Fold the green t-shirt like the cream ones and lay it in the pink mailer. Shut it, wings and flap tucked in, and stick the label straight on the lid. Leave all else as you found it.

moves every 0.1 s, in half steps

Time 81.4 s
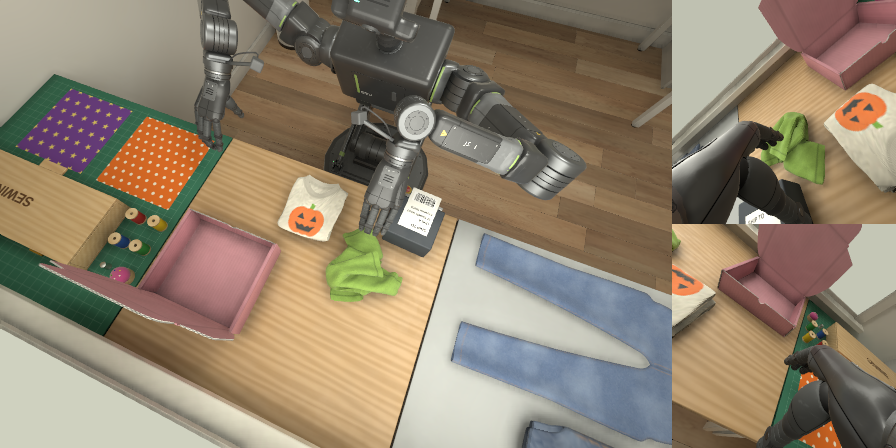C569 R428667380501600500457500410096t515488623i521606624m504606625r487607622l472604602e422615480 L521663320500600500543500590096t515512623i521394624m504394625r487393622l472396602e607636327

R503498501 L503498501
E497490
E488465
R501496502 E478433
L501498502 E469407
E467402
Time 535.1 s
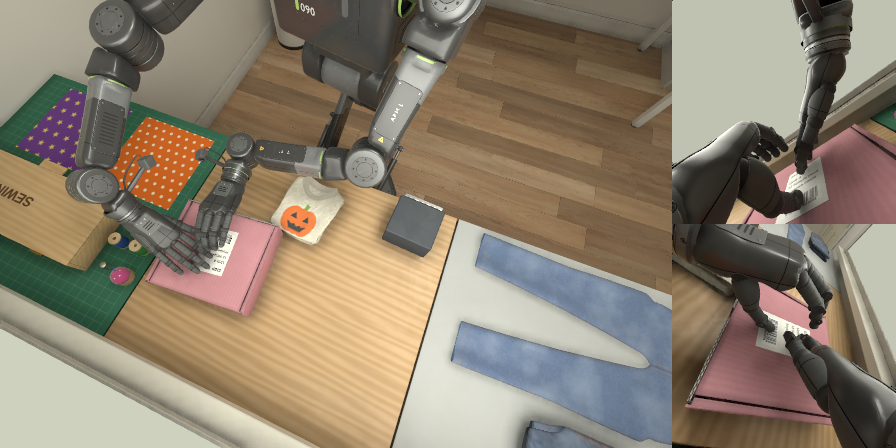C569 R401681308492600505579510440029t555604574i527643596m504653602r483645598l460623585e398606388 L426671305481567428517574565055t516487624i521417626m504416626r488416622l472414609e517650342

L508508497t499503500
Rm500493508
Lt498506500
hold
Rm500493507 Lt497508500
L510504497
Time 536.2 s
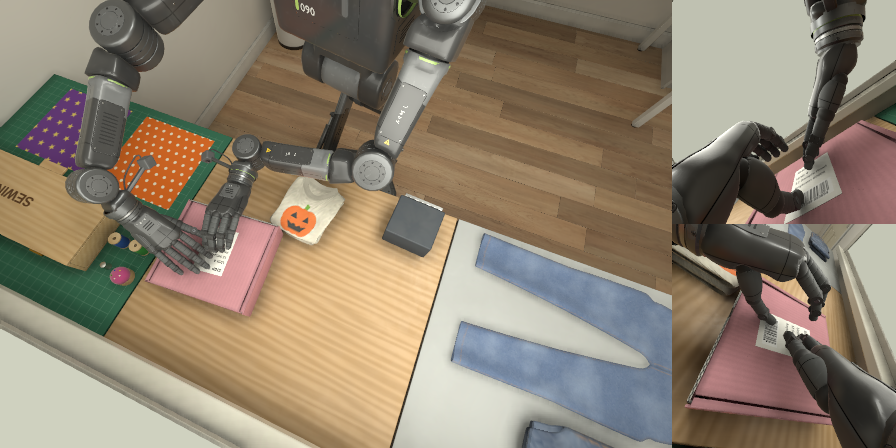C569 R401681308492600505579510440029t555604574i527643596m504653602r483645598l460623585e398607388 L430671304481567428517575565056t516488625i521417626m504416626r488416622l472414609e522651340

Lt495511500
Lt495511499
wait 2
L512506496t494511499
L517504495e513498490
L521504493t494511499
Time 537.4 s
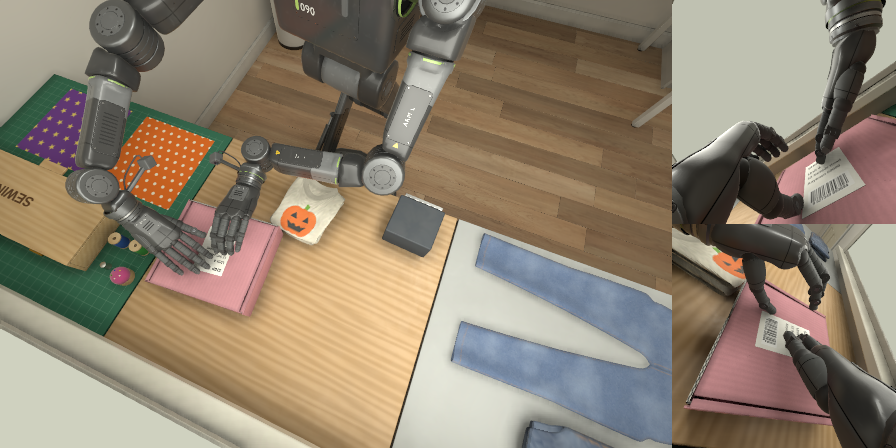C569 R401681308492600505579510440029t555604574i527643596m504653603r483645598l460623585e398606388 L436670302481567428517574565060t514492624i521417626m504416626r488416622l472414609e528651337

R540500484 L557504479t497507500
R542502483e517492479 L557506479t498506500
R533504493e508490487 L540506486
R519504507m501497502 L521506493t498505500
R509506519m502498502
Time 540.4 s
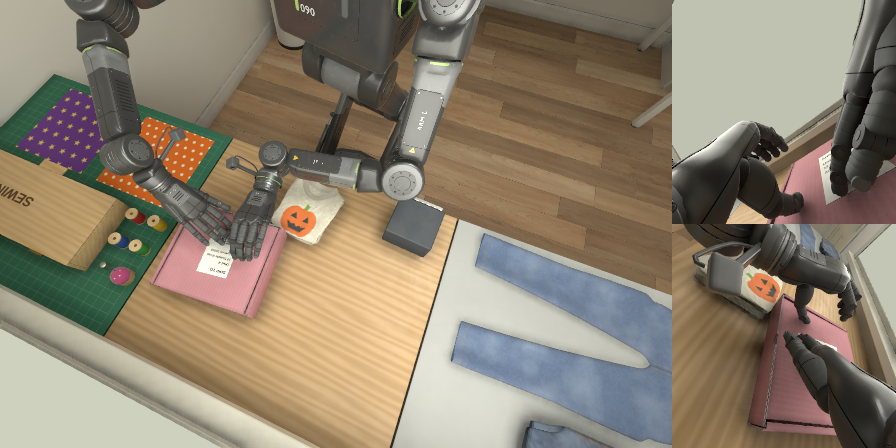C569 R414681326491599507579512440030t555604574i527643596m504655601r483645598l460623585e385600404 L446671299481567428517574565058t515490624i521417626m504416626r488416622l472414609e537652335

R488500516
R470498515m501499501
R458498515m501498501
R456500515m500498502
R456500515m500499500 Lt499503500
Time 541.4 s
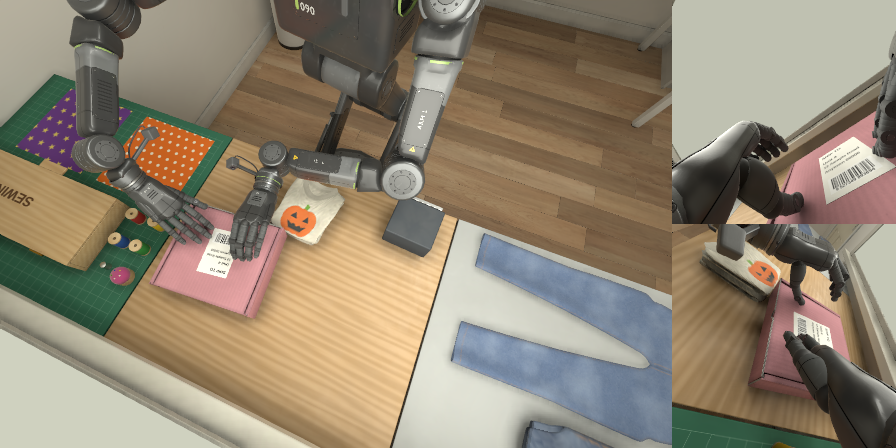C569 R399680326491599506580511440029t555604574i527643596m507652604r483645598l460623585e385602405 L446671299481567428517574565058t515490624i521417626m504416626r488416622l472414609e537652335

R488502437m496501497
R486502437m495502495
R486500437m495503494
R493500440m496503494
R521498454m498502494 Lt500503500
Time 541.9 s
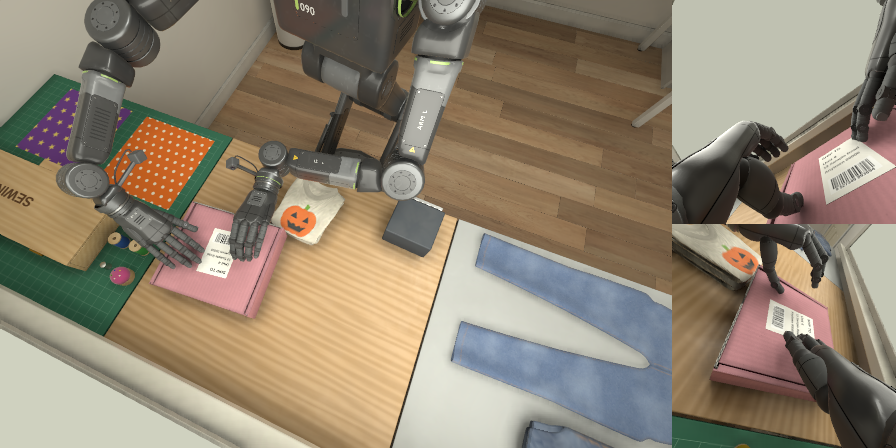C569 R395681310491599507579511440030t555604574i527643596m502655598r483645598l460623585e397606389 L446671299481567428517574565058t515490624i521417626m504416626r488416622l472414609e537652335

R546498471m500502497
R541496488m502500501
R518496497m502501502
Rm502499503
Rm501496506
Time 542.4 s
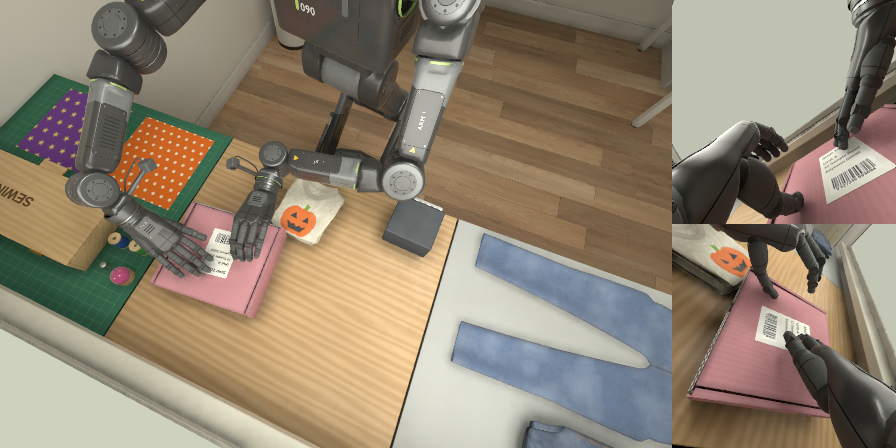C569 R401681306490599507579512440031t555604574i527643596m504657597r483645598l460623585e400606386 L446671298481567428517574565058t515489624i521417626m504416626r488416622l472414609e537652335

hold
Rm500497504
R503500504m500496504
R509500519m500496504e478490517
R513500534m500496505
R519502548m501497504
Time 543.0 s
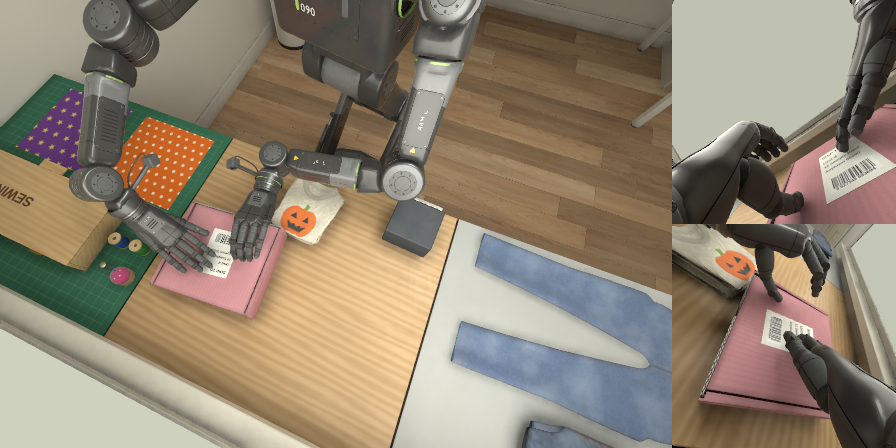C569 R403680310491599507579511440030t555604574i527643596m503655600r483645598l460623585e396604390 L446671298481567428517574565058t515489624i521417626m504416626r488416622l472414609e537652335

R522502549 L502502500
R524502549m502496505
R521502545m503495505 Lt499504500
R515502532m503495505
Rm504495505
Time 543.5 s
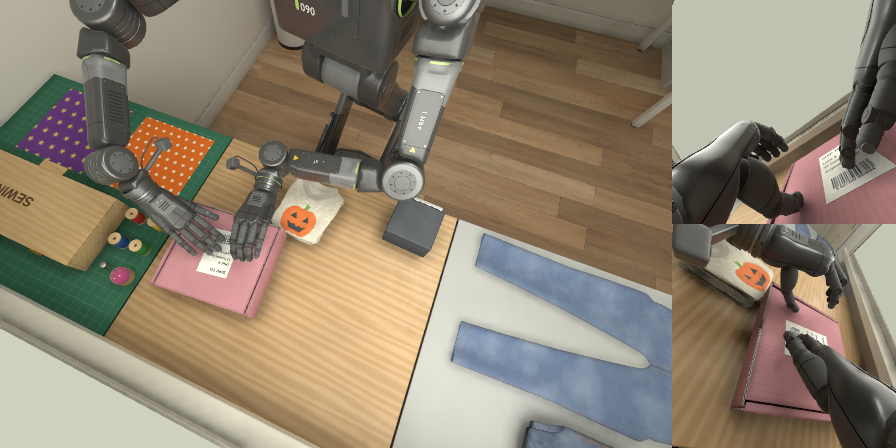C569 R407681320491599506579511439029t555604574i527643596m503654601r483645598l460623585e388603400 L446671298481567428517574565058t515489624i521417626m504416626r488416622l472414609e537652335

Rm503496505
Rm503495506
hold
R502502500502500502500m503496505 L501504494t500505500
R497502494502502502500m503496505 L496504486500502500500
R494502489 L493502479500504500500e498490484
R493502483502504502500m501497503 L490502475500506500500
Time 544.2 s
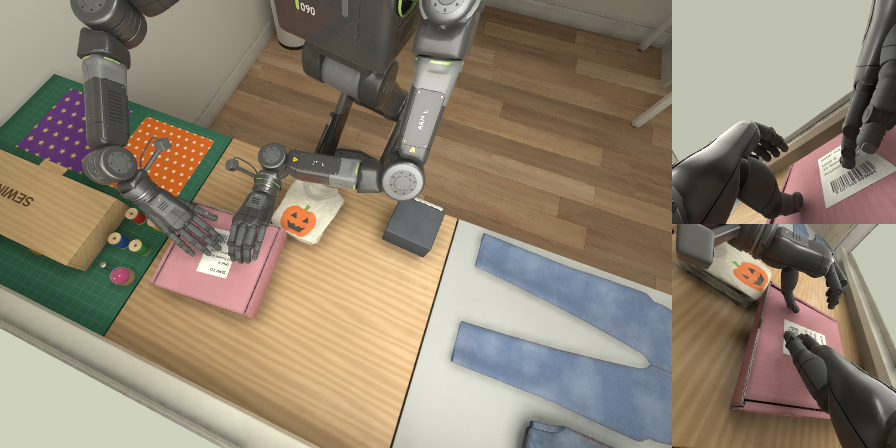C569 R406681319492599506578510439029t555604574i527643596m508653602r483645598l460623585e388603400 L445671297480567429518574565058t514490624i521417626m504416626r488416622l472414609e537651333

R493502481m499497503 L490504473500506500500
R491502481503506504500m498497503 L488504476500506500500
R491502483503506504500m497496504 L490504475
R489502483503508504500e511494480 L490504473498504500500
R492496485 L491498479498504500500
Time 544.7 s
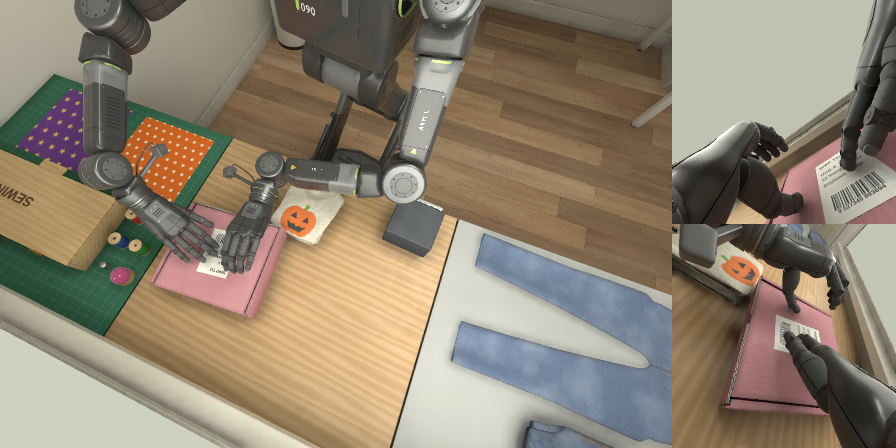C569 R405681315492599507576511436029t555604574i527643596m510653602r483645598l460623585e391604397 L442671291477567429520574564058t514490624i521417626m504416626r488416622l472414609e537649331

R495484491m495496505 L496488486t501504500
R499466496m495496504 L499468494t501507499i500496500m500497500r500496500l501500500
R500444500m494498503 L500444500
R502444502m497502498 L501442504t500501500r500497500
R502464502m500503496 L503464504t500497501
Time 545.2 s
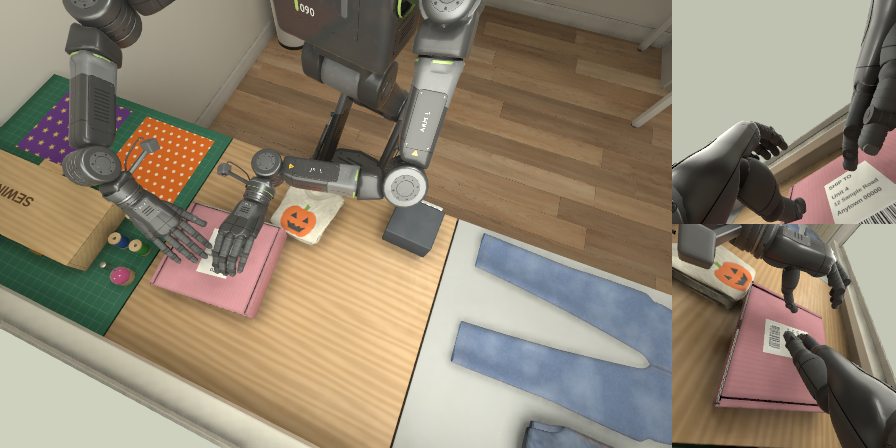C569 R403672314491599508575512435028t555604574i527643596m503650606r483645598l460623585e389598397 L441662290476567429521574563068t515496624i521413626m504414626r488413622l473414609e537647328

Rm501503497 Ll500499500
Rm501502498
L502500500
Ll500499500
hold
Ll500499500
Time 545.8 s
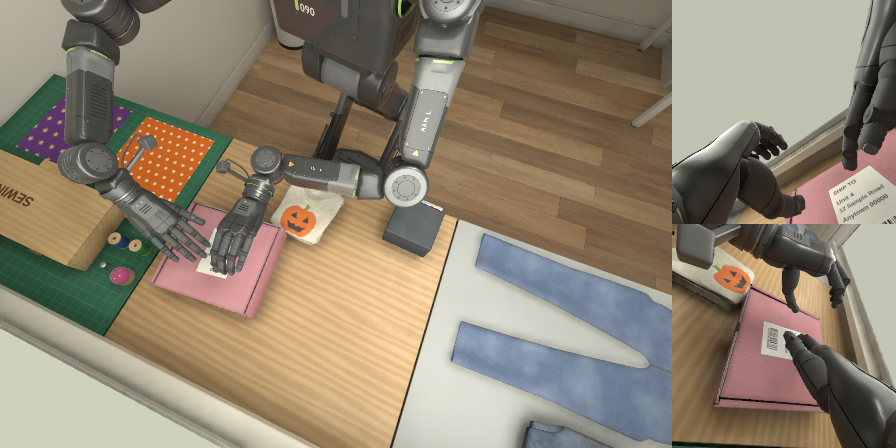C569 R404671314491599508575512435029t555604574i527643596m504653602r483645598l460623585e389598397 L441661290476567429521575563065t515493625i521413626m504413626r488413622l473412609e537647328

L501498504l500499500
R500498502
hold
hold
hold
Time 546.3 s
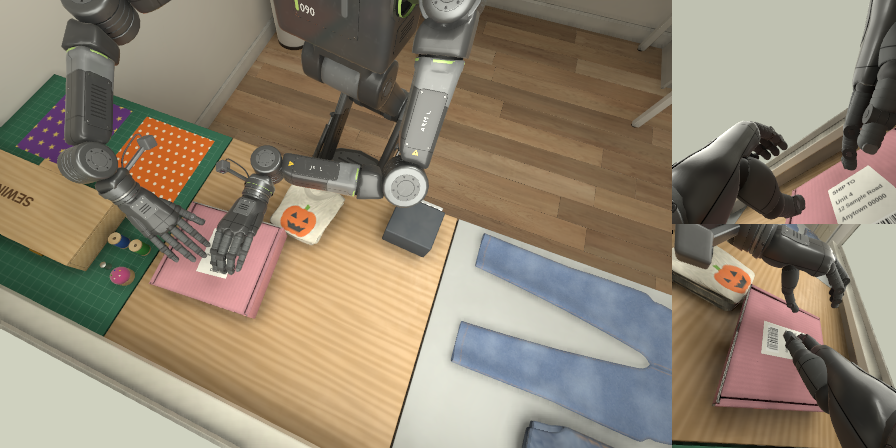C569 R403671314491599508575512435029t555604574i527643596m504653602r483645598l460623585e389598397 L441661290476567429521575563065t515493625i521413626m504413626r488413622l473411609e537647328

R498482514498508498500 L529480502500502500500t500503500i500498500m500497500r500497500l500498499e526492484
R492466528498516498500 L553462504500504500500i500497500m500496500l500497499e553488474
R489454536498522498500e465462552 L572448505500504500500t500505500i500495500m500495500r500495500l500496499
R491454536498520498500e471462547 L570446508500506500500r500497500l500497499
R489454536497520496500e473464551 L570448506t500505500i499495500m501495500r500495500l500496498
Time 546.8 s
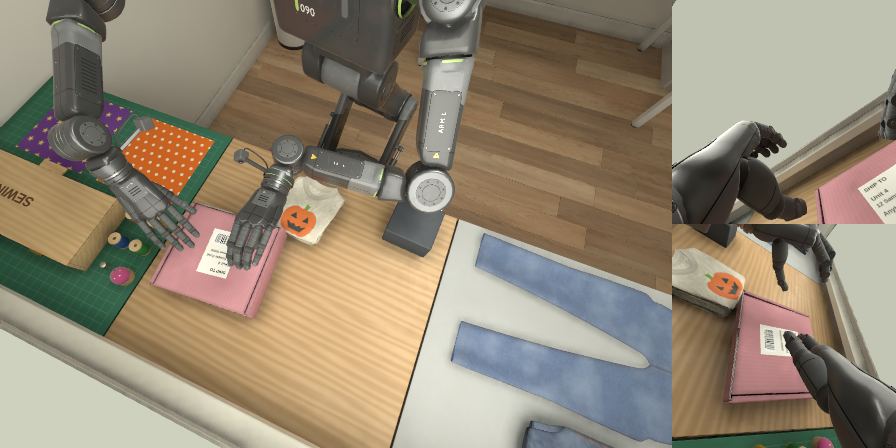C569 R401663320493600507566510425029t555604574i527643596m504653602r483645598l460623585e383592406 L454652291474567430524575562075t515498625i521408626m504408626r488408622l473407608e548645323

R488456538497520496500 L571450503500504500500l500497499
R490464556498522498500 L580460504500504500500t500505500i500495500m500495500r500495500l499495498
R495472574496522499500 L589464501500506500500l499495498
R497474587496522499500 L597470501500506500500t500504500i500496500m500496500r500496500l500495498e606458490
R500474591495522497500 L599468501500506500500t500504500i500497500m500496500r500496500e610448493
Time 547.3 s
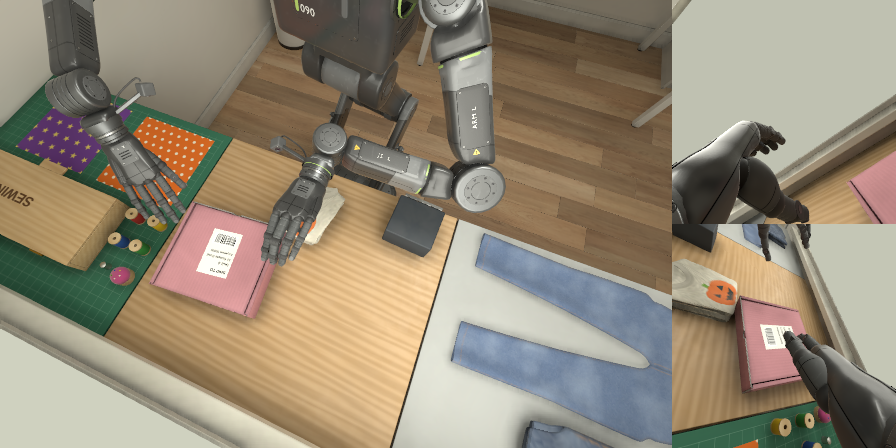C569 R399656334496600505552506415029t555604574i527643596m504653602r483645598l460623585e376585424 L472644291471567432526574562087t515504625i521402626m504402626r488402622l472402606e569638320

R499476589495522497500 L599470501500506500500t500504500i500496500m500496500r500496500l500497498e611438499
R499478587495520497500 L597472499500506500500t500503500m500497500r500496500l500497498e610432505
R497476587496520499500 L599472499500506500500t500503499i500497499m500496499r500496500l499496498e611420511
R497476589496522499500 L599470499500506500500t500503499i500498499l499495497e608406518
R499476587495522497500 L593470500500506500500t500503499i500496499m500496500r500496500l499494497e599396523
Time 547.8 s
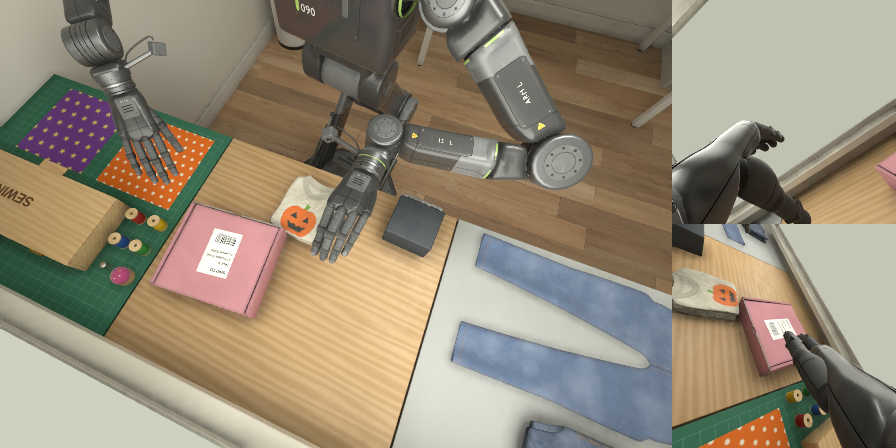C569 R399650357499600500534501406029t555604574i527643596m504653602r483645598l460623585e375582450 L498636291467567433530574560096t515510624i521397625m504396625r487395622l472399604e596620322

R499478583497520496500 L564480498e567420518
R498486555500512498500 L532492497
R499494522
hold
hold
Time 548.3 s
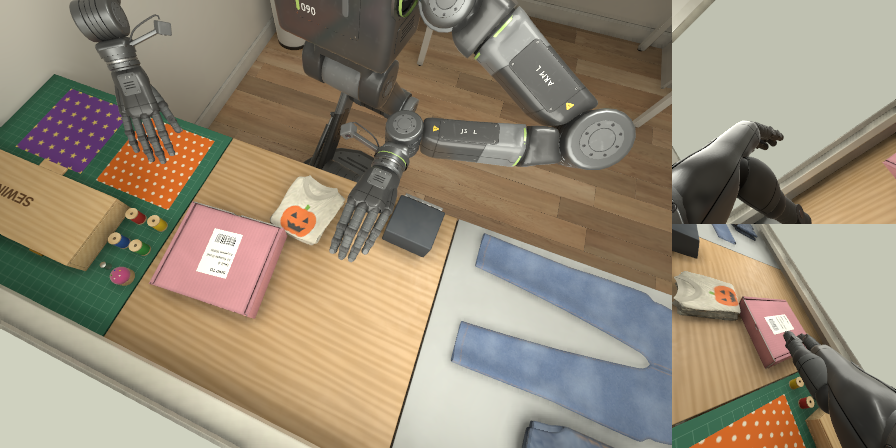C569 R399648367500600500528500404029t555604574i527643596m504653602r483645598l460623585e378582464 L504634291466567434530574560096t515512623i521394624m504394625r487393622l472395602e605609324

L500500498
hold
hold
R496500499 L498498500
hold
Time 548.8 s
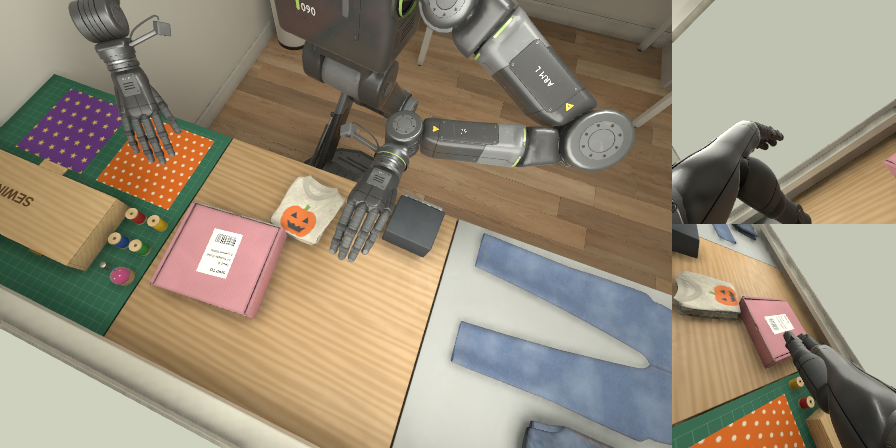C569 R399648367500600500528500404029t555604574i527643596m504653602r483645598l460623585e378582464 L504634291466567434530574560096t515512623i521394624m504394625r487393622l472395602e605610324

hold
L500500498
hold
hold
hold
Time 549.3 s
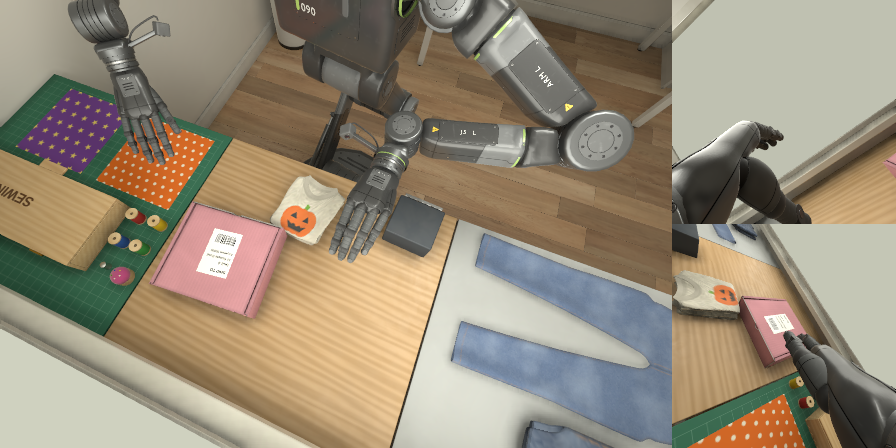C569 R399648366500600500528500404029t555604574i527643596m504653602r483645598l460623585e378582464 L504634291466567434530574560096t515512623i521394624m504394626r487393622l472395602e605610324

hold
hold
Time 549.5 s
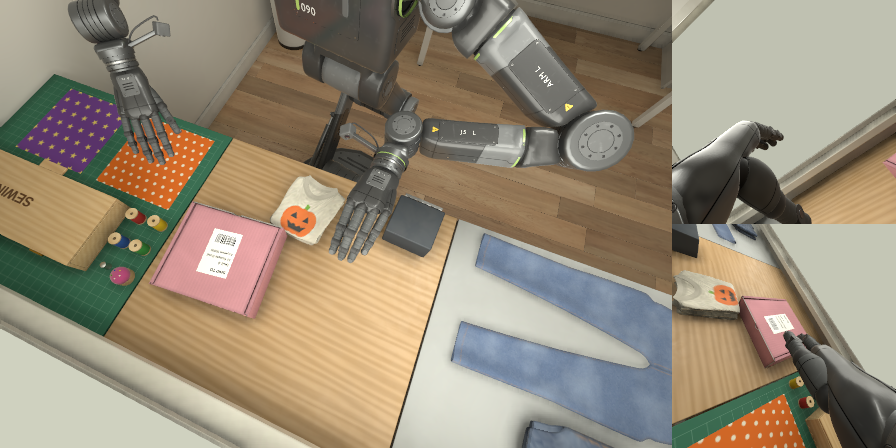C569 R399648366500600500528500404029t555604574i527643596m504653602r483645598l460623585e378582464 L504634291466567434530574560096t515512623i521394624m504394626r487393622l472395602e605610324

hold
hold
hold
hold
hold
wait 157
done
